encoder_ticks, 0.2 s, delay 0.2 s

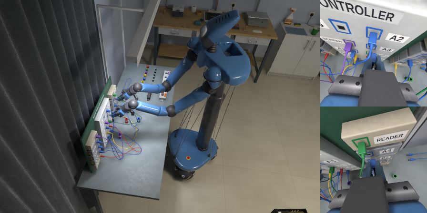R joints -23 42 78 -29 -83 36, 751 -52 274, 68 -24 -70, -33 -94 0, 15. L joints -3 43 73 13 -70 -15, 813 127 272, 70 -25 -67, -33 -94 0, 15. Torso joints 690. Base. Camera 765 1454 1686, -17 -68 -71, -98 20 5
1790,2522,2931,1719,1104,2459,15,2010,2542,2874,2191,1256,1876,15,690,0,0,2048

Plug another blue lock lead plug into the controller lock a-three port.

1784,2543,2882,1715,1127,2476,0,2022,2553,2839,2206,1284,1858,0,690,0,0,2048
